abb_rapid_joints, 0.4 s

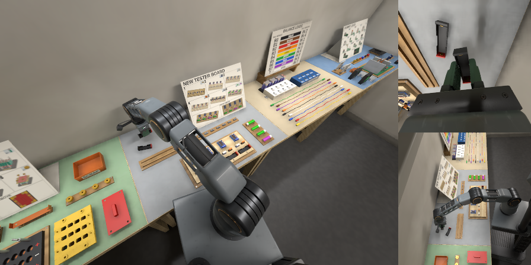R joints -27 61 60 0 58 -83, 597 268 75, 0 1 -100, 94 33 0, 21. Torso joints 526. Base. Head -19 53. Camera 14 143 746, 57 -20 -80, -32 -95 0
MoveAbsJ [-26.5,61.3,60.2,0.5,58.2,-83.0], vmax, fine, tool0;
g_MoveTo 21.2;
Set_torso [526.3];
Set_base [0.0,0.0,0.0];
Set_head [-18.8,52.7];

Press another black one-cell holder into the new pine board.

MoveAbsJ [-26.5,61.6,59.6,0.5,58.3,-83.0], vmax, fine, tool0;
g_MoveTo 0.2;
Set_base [-58.8,0.0,0.0];
